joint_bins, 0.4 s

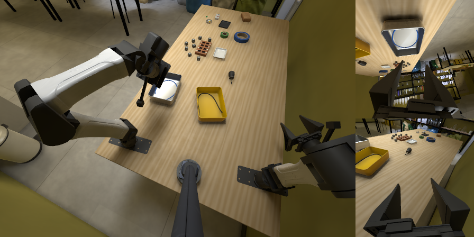R joints -60 -16 151 40 20 77, 291 -353 134, 83 44 -34, 54 -79 30, 75. L joints 27 -29 121 52 115 6, 302 253 171, 65 14 -74, 11 95 28, 55. Camera -96 19 628, 47 14 -87, 28 -96 0

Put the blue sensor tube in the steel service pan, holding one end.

128 128 128 128 128 128 255 129 124 127 139 131 130 186
